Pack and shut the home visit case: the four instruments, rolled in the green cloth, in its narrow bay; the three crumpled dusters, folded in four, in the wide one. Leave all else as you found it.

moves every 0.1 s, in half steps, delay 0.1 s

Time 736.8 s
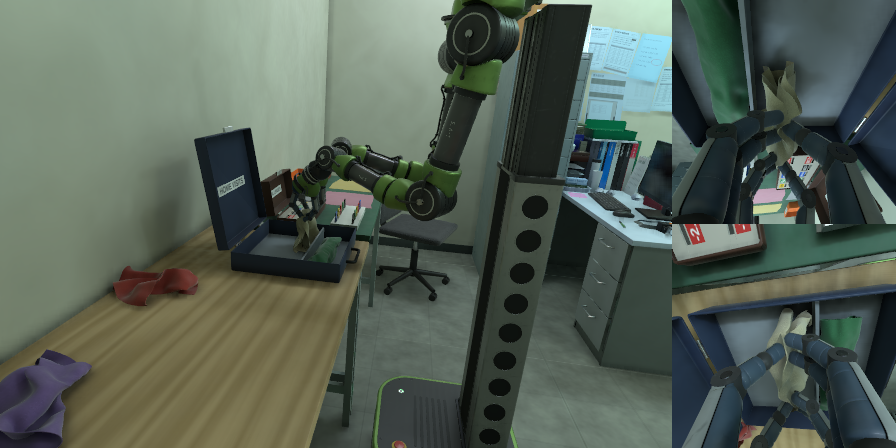C518 R481603604487599497597512478000t500493644i512509646m488511647e590566603 L477603582493595529402488516000t500506644i512491643m488493645e563564507

L496504501499500498500
hold
hold
hold
hold
R499500498 L499500498
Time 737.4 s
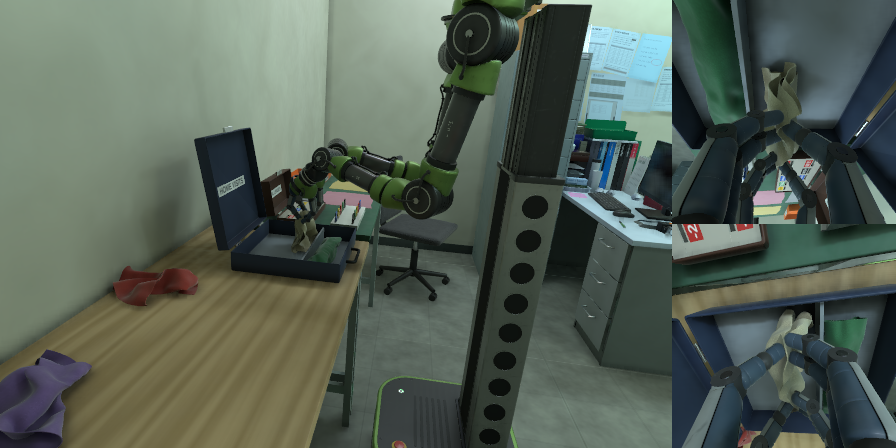C518 R479605604489599497597510478000t500493644i512509646m488511647e588566603 L476605583495596528402490517000t500506644i512491643m488493645e561564508

R496502499 L496504499
R492508501 L492508501499500498500
R488512502499500498500 L488512502
R484518503499500496500 L482518502501500496500
R480520502 L478520503501500496500
R478522503499500496500 L476522503501500496500
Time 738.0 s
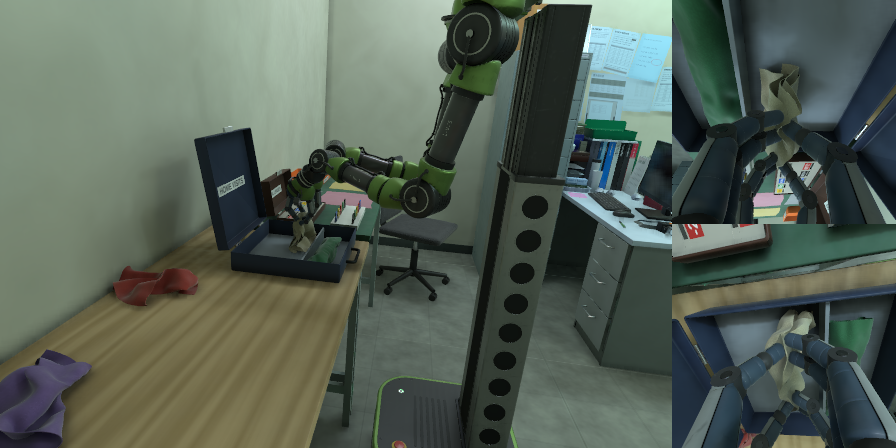C518 R477607604490599497597509478000t500493644i512509646m488511647e584565603 L473607583496596528402491516000t500506644i512491643m488493645e558563509

R476522503499500496500 L478522503499500496500
R476522503498500494500 L478522503499500496500
R476522503 L476522503499500496500
R476522503499500496500 L476522503501500496500
R476522503499500496500 L474520504501500496500
